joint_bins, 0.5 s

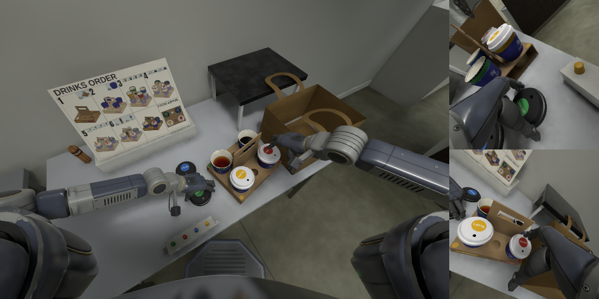R joints 74 82 -107 121 57 -46 29, 417 -199 202, 0 0 -100, 88 47 0, 96, tips 15 -12 123, 24 106 124, 7 106 125, -10 40 66, -21 39 60. L joints 63 59 -130 99 60 -25 -17, 353 104 14, 0 0 -100, -40 92 0, 96, tips 15 12 123, 23 -105 124, 6 -106 125, -10 -40 66, -22 -39 59. Torso joints 672. Base. Head 0 56. Camera 103 0 721, 56 0 -83, 0 -100 0

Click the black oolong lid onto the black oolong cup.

128 128 128 128 128 128 128 255 128 128 128 128 128 128 128 128 128 128 128 128 128 128 128 128 128 128 128 128 128 128 236 128 122 128 128 136 128 128 133 128 128 128 128 128 128 128 128 128 128 128 128 128
